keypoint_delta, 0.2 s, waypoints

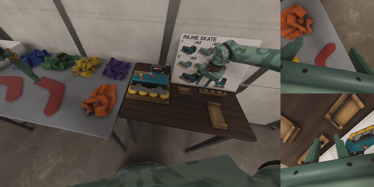R 365 438 401, 0 100 0, -69 0 72, 33. L -366 207 182, 0 100 0, -81 0 -59, 110. Base. Camera 1315, 0 80 61, 100 0 0

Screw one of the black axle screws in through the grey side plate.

R536520503505500504498501497 L500500500 B500500500
